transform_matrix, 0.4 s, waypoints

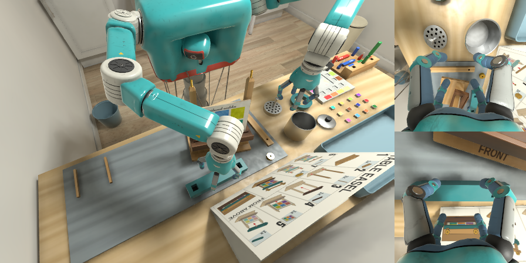R 587 -141 82, 0 -1 -100, 65 76 -1, 92, tips 0 -53 123, 53 0 123, 0 53 123, -53 0 123. L 472 199 161, 1 0 -100, 64 76 1, 66, tips 0 40 123, 40 0 123, 0 -39 123, -40 0 123. Base. Camera 772 -273 646, -52 19 -83, 37 93 -2
right matrix: -0.763 0.646 -0.002 0.587 0.646 0.763 -0.005 -0.141 -0.002 -0.005 -1.000 0.082; gripper: 0.092; thumb: 0.000 -0.053 0.123; index: 0.053 0.000 0.123; middle: 0.000 0.053 0.123; ring: -0.053 0.000 0.123
left matrix: -0.764 0.645 0.012 0.472 0.645 0.764 -0.001 0.199 -0.010 0.007 -1.000 0.161; gripper: 0.066; thumb: 0.000 0.040 0.123; index: 0.040 0.000 0.123; middle: 0.000 -0.039 0.123; ring: -0.040 0.000 0.123
base: 0.000 0.000 0.000

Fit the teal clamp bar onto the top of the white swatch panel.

right matrix: -0.758 0.653 0.002 0.589 0.653 0.758 0.001 -0.140 -0.001 0.002 -1.000 0.032; gripper: 0.093; thumb: 0.000 -0.054 0.123; index: 0.052 0.000 0.123; ring: -0.052 0.000 0.123
left matrix: -0.763 0.646 0.012 0.471 0.646 0.764 -0.001 0.199 -0.010 0.007 -1.000 0.161; gripper: 0.067; middle: 0.000 -0.041 0.123
